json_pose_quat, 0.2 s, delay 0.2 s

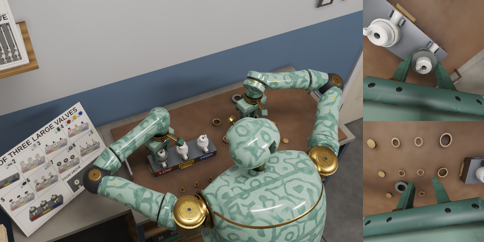R 445 -168 144, 0 0 -100, -18 98 0, 39. L 462 201 91, 0 1 -100, -43 90 0, 51. Base. Camera -351 480 1348, 58 -26 -78, -40 -91 1
{"right": {"position": [0.445, -0.168, 0.144], "rotation": [0.003, -0.092, 0.996, 0.002], "gripper": 0.039}, "left": {"position": [0.462, 0.201, 0.091], "rotation": [0.002, -0.220, 0.975, 0.002], "gripper": 0.051}, "base": [0.000, 0.000, 0.000]}

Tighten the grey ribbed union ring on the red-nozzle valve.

{"left": {"position": [0.462, 0.202, 0.092], "rotation": [0.002, -0.208, 0.978, 0.002], "gripper": 0.062}}
